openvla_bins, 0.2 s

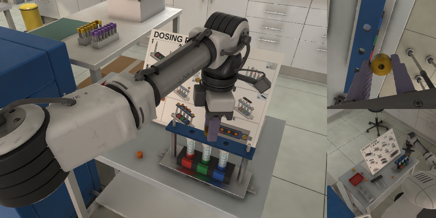R 107 48 587, -1 80 60, 3 60 -80, 29. Base. Camera 579, -1 -79 -61

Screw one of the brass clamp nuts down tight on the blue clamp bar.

161 121 119 128 128 128 48 128 128 128
